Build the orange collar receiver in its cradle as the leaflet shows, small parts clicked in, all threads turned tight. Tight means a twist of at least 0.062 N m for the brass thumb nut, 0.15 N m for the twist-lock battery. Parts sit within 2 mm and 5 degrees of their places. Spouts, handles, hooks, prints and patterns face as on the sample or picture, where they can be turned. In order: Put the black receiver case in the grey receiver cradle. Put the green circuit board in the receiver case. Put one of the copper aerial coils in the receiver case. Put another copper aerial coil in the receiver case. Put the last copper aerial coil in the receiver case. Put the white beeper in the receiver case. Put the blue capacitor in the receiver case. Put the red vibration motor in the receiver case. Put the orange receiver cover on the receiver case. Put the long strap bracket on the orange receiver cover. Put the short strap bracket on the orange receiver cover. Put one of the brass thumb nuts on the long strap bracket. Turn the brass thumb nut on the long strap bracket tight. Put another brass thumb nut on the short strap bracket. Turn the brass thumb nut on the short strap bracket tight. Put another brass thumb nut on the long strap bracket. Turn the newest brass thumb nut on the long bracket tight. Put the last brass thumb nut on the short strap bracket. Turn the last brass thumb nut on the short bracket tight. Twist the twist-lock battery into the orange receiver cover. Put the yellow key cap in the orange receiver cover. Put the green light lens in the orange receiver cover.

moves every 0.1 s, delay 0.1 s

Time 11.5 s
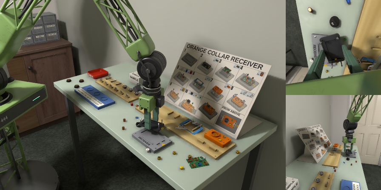C528 R506643448500600500557500582050e436489470

R501506478500521500500
R501507487499513500500
R500506493499507500500
R500504498
R500502499
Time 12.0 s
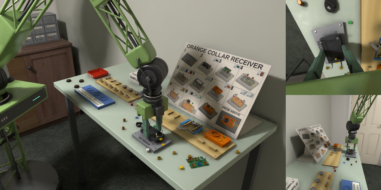C528 R506646440500600500578500563050e437492464

hold
R500500500
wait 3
R500503502
R500506503501500499500
R500507502
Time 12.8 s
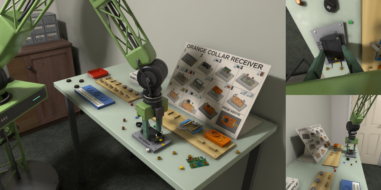C528 R506647440500600500578500563050e438493464

R499506500
R499505500
hold
R499505500
hold
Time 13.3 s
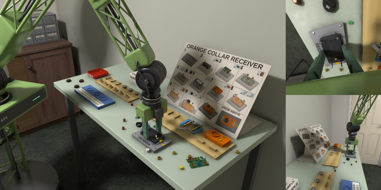C528 R506648440502600500578498563050e438493464

hold
R500503501
R500502501
R500501501
R499501501
hold
R498502500
hold
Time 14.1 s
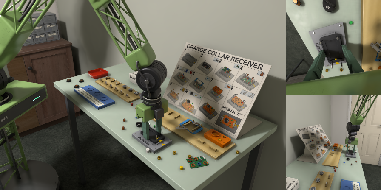C528 R506648440501600500578499563050e438493463

hold
R499501500
hold
R500502500
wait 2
R500502501
R500503501
R499505500
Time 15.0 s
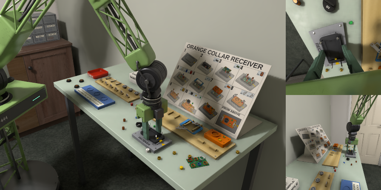C528 R506648440501600500578499563050e438494463

hold
hold
R499502501
R499499501
R499496500
R499494500
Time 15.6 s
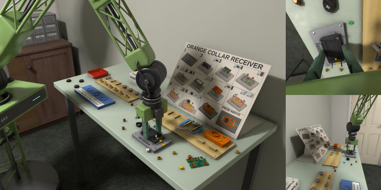C528 R506648440501600500578499563050e438493464

R500495500
hold
R500499500
R500499500
hold
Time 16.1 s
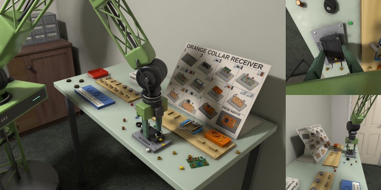C528 R506646440501600501578499563050e437493464

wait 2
R500503500
R501506499499500501500
R501508499
R500507500
R499505500
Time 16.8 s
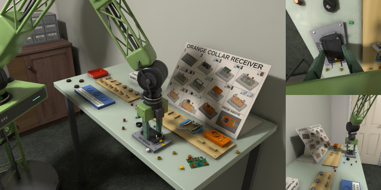C528 R506648440500600500578500563050e439494464

hold
R499505500
hold
hold
R499504501
R499503501
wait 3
R498503501
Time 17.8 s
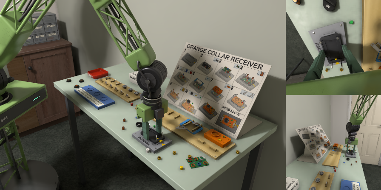C528 R506648440501600499578500563050e439494464

hold
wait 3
R498502501
hold
R498502502
hold
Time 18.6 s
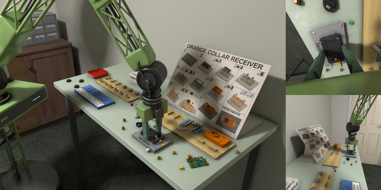C528 R506649440500600500578500563050e439494464

hold
R499502501
R499503501
R499504500
hold
hold
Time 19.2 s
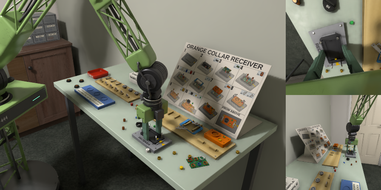C528 R506649440500600500578500563050e439494463

R499501501
R499500501500500500510
R499500500500500500507
R500499500
hold
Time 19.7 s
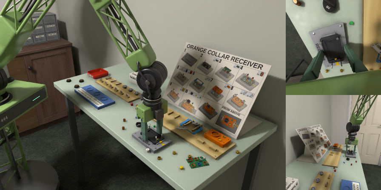C528 R506649440500600500578500563060e439494463

hold
hold
hold
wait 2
R500496500
R500491500
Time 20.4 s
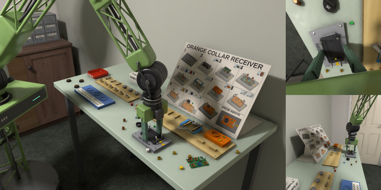C528 R506649440500600500578500563057e439494463

R499482500
R501477499500498500500
R509476494500493500500
R519481487500486500495
R531489478500477500500
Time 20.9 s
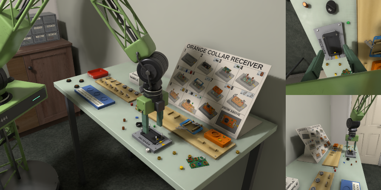C528 R507639439500600500575500566057e435490465

R540495472500470500500
R545501469500467500500
R545501469500466500500
R545500469500466500500
R544502469499467499500
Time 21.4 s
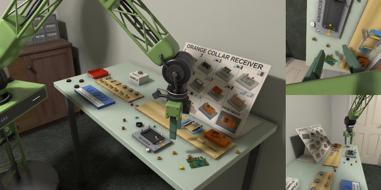C528 R528636425500600501530500595052e443501457

R540508472499469499500
R535515476500473499500
R524523484500482500500
R512524491500491499500
R504518497
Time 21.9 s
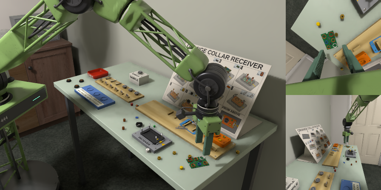C528 R547642411499600501480499598052e455520449

R501513499
R500507500499500500500
R500504500
hold
hold
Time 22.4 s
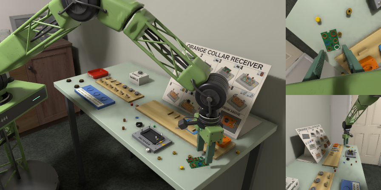C528 R548649410500600500477500597052e458524448

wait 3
R500505499500500500493
R499509499
R499511499
R500509500
R501507500
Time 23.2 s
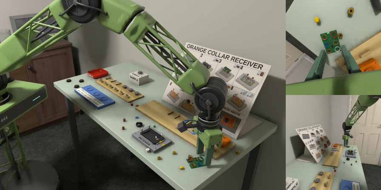C528 R548652410500600500477500597045e458525447

hold
R500500500
R500500500500500500460
R500500500500500500460
R500500500500500500460
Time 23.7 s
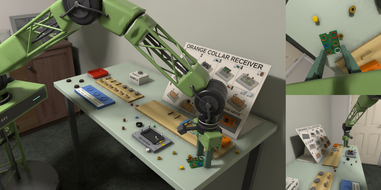C528 R548653410500600500477500597043e459526447

R500500500500500500490
R500500500500500500490
R500500500500500500490
hold
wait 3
R500497500
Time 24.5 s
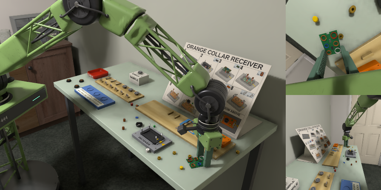C528 R548654410500600500477500597040e459526447

R500493500
R500487500
R499481501500499500500
R494471504500493500500
R487465509500485500500
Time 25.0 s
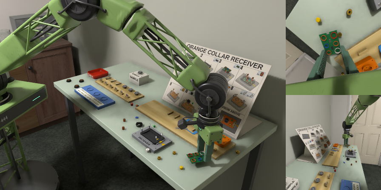C528 R548647410500600500475500597040e457523448

R479473515500475500500
R473487520500466500500
R471497522500462501500
R470498523500462501500
R470500523500462500500
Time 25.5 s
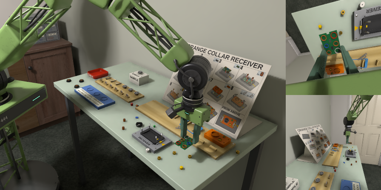C528 R535637420500600500428501569040e448508454

R470500522500462500500
R470499522500462501500
R470500522500462501500
R470500522500462500500
R470500522500462500500
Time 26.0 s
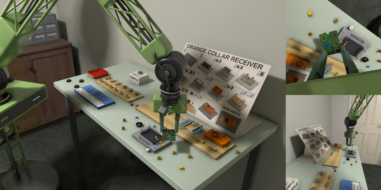C528 R519637432501600500400501505040e440496461

R470501522500462501500
R471501522500463501500
R475507519500468501500
R481512514500476500500
R490516507501487500500
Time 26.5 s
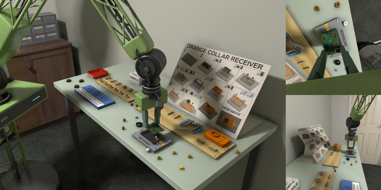C528 R504640443500600499418500443040e433488467

R496515502501495500500
R500513500
R500508500
R500505500
R500504500
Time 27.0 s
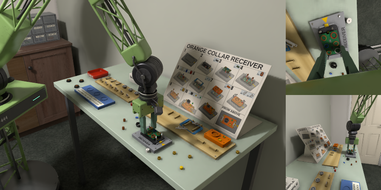C528 R503646444501600500422501437040e436490466

hold
hold
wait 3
R500504500499500501500
R500508500499499501500
R501508500
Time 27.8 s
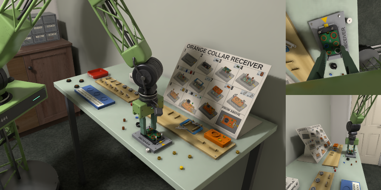C528 R502647444500600500422500437040e437491466

R500504500
hold
hold
R500502500
R501501501
R500501501
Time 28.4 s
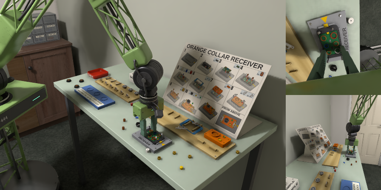C528 R503649444500600500423500436039e438492466

hold
R499501500
hold
R499501499
hold
R500501499
hold
R501501500
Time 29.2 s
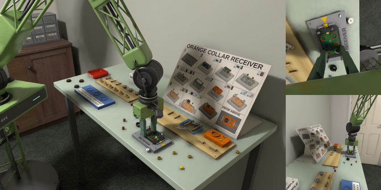C528 R502649444500600500423500436039e438492466

hold
R501501501
hold
hold
R500502500
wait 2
R500501500499500500510
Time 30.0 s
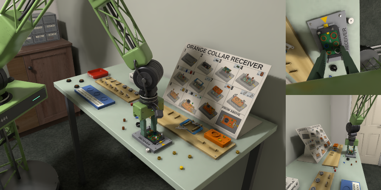C528 R503649444500600500423500437039e438492466

R500501500499500500506
hold
hold
hold
hold
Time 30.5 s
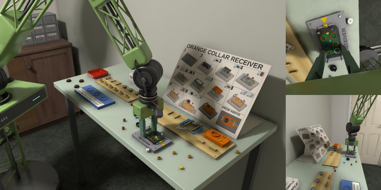C528 R502649444500600499423499437044e438492466

hold
R500498501
R500492501
R500483501
R499476501
R490476505
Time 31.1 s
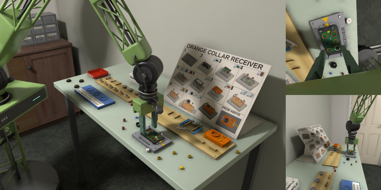C528 R502644444500600499423499436046e436490467

R479480511501500500475
R466488519
R458497523500501500500
R456507524
R461515520
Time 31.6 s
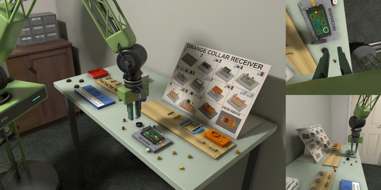C528 R487637453501600499422500437021e425479472

R475521513501500501500
R487523507
R496520502
R498513501
R499507500
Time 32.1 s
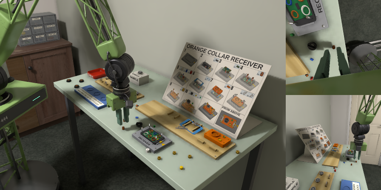C528 R477648458500600500422500437021e427481473

R500504500
R501501500
hold
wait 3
R500505499
R500510499
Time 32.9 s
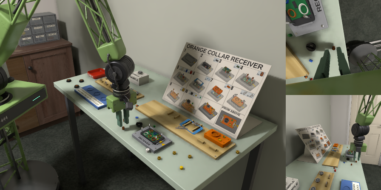C528 R477649458500600500422500437021e428482473

R500512499
R500509500
R500506500
R500503500
hold
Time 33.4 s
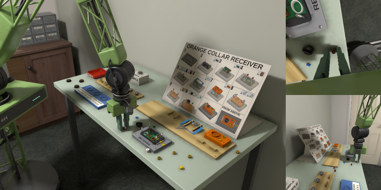C528 R477654458500600500422500437021e432485471

R500500500500500500479
hold
hold
hold
hold
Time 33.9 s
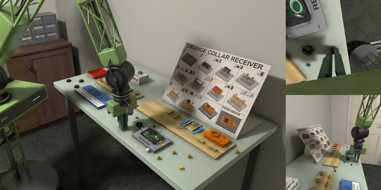C528 R477654458500600500422500437008e432485471

hold
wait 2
R500496500
R500490499
R502477499
R507466497
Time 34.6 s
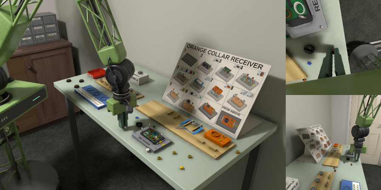C528 R477651458500600500422500437008e430484472

R521466492
R537475486
R548489482
R550498480
R542507483
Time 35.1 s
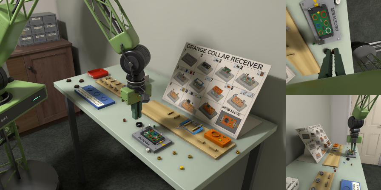C528 R494638451499600500422499437008e427481472

R530513488
R516515494
R505515498
R500511500
R500508500
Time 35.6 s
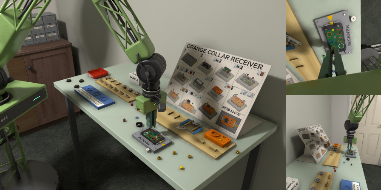C528 R505644447500600500422500437008e436490468

R500505500
R499502500
R500501500
hold
hold
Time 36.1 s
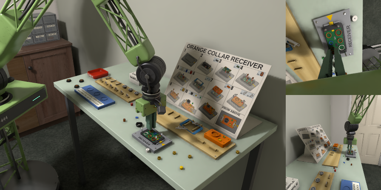C528 R505646447500600500422500437008e438491468

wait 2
R500504500
R500508500
R500509500
R500507500
R500506500
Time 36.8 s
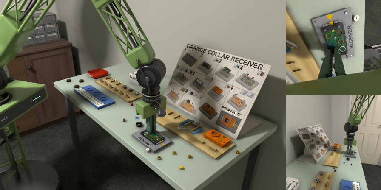C528 R505649447500600500422500437008e439493467

hold
hold
R500502500
R500499500
R500498500
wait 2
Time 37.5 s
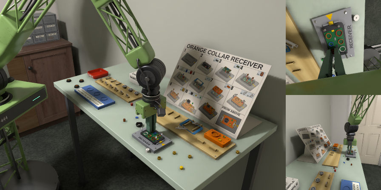C528 R505649447500600500422500437008e439493467

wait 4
R500501500
R500501500500500499510
R500501500500500500505
R500499500
R501500500500500500500
hold
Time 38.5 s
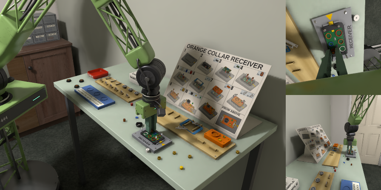C528 R505649447500600500422500437013e439493467

R500500500
hold
hold
R500497500
R500493500
R500487500
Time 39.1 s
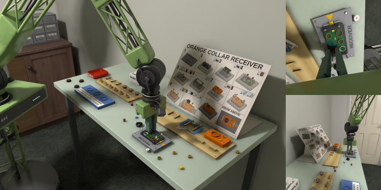C528 R505648447500600500422500437013e439492467

R499483501
R492481508
R483482515500500500508
R473487525
R466495532
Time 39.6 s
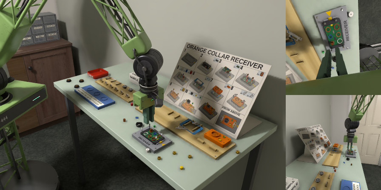C528 R502640450500600500422500437013e432486471

R463499536
R462501535
R465507532
R471514527
R481519518
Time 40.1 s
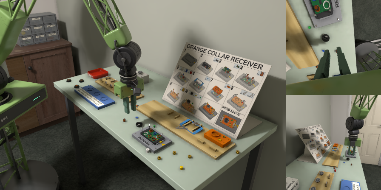C528 R483639468501600500422500437021e424477481

R490520509
R497517503
R498511501
R499506500
hold
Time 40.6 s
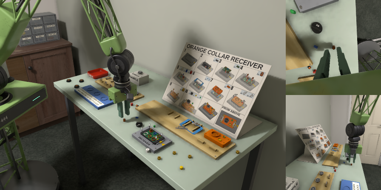C528 R477648473500600500422500437021e429480483

R501501500
hold
hold
hold
hold
hold
